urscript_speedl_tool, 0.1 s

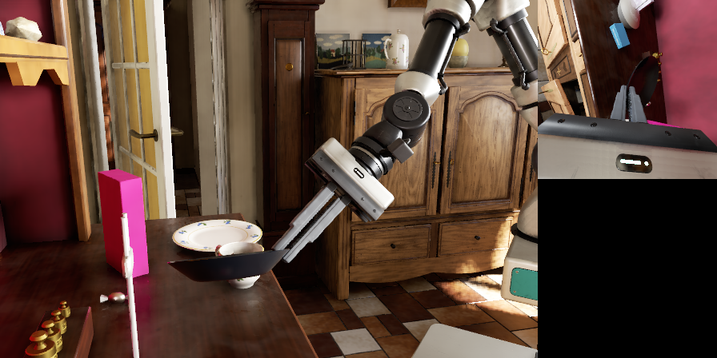R 20 259 635, -69 62 -38, -71 -69 16, 7. Camera 372, 0 24 97, 100 1 0

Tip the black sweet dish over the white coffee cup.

speedl(in_tool([0.033, -0.066, 0.087, -0.05, -0.49, -0.43]), a=5)
rq_move(254)
